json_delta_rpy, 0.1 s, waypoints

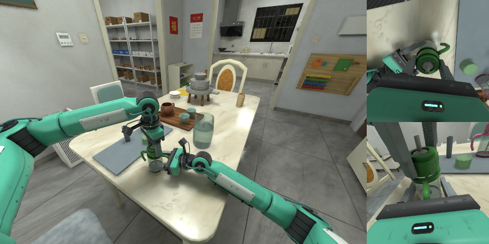R 541 188 811, 14 97 -22, 99 -14 0, 65. L 542 189 873, 1 1 -100, 69 72 1, 58. Base. Camera 144 13 1262, 85 11 -52, 13 -99 0

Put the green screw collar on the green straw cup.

{"right": {"position": {"x": -0.6, "y": 1.5, "z": -0.5}, "rotation": {"roll": 0.0, "pitch": 0.1, "yaw": 0.2}, "grip": 0.50}, "left": {"position": {"x": 0.5, "y": -1.8, "z": -0.3}, "rotation": {"roll": -0.5, "pitch": -0.3, "yaw": 0.6}, "grip": 0.45}, "base": {"forward": -0.3, "left": 0.1, "turn_left": 0.0}}
